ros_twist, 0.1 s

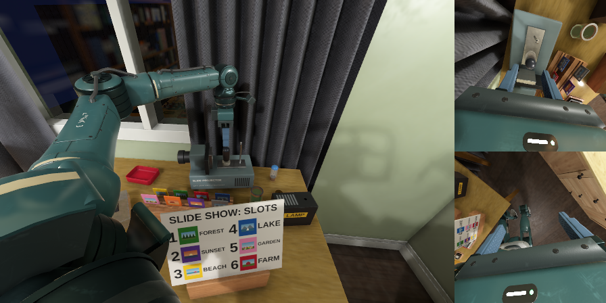R 354 -264 415, 0 0 -100, 0 -100 0, 110. L 498 416 192, 1 0 -100, -73 -68 -1, 48. Base. Head 41 34. Camera 96 58 504, 62 54 -56, 66 -75 0

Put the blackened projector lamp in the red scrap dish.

right_twist: {linear: {x: 0.000, y: 0.000, z: 0.000}, angular: {x: 0.00, y: 0.00, z: 0.00}}
right_gripper: {position: 0.110}
left_twist: {linear: {x: 0.000, y: -0.010, z: -0.103}, angular: {x: 0.00, y: 0.00, z: 0.00}}
left_gripper: {position: 0.048}
cmd_vel: {linear: {x: 0.000, y: 0.000}, angular: {z: 0.00}}
head: {pan: 0.00, tilt: 0.00}
